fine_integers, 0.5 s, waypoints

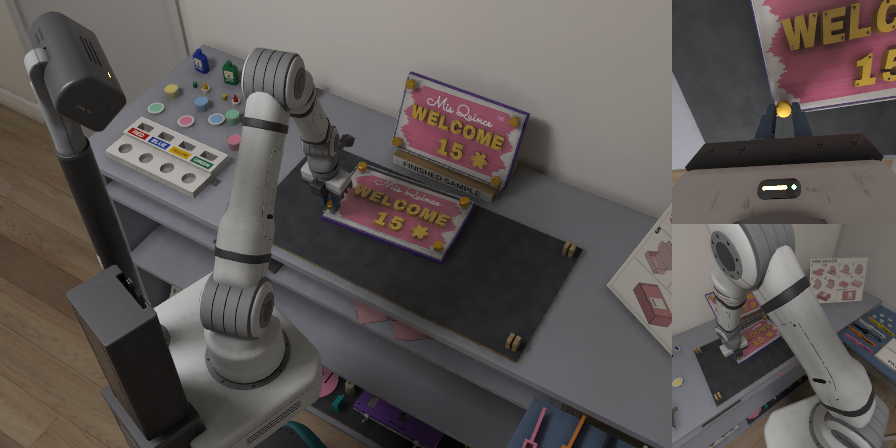R 476 266 58, 10 4 -99, 30 -95 -1, 22. Base. Camera -318 -828 1487, 40 54 -74, 77 -63 -5
47633,26569,5781,-30741,-4661,-1649,2195,0,0,0

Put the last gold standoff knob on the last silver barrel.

47642,26580,6063,-30741,-4668,-1578,1336,23,0,1
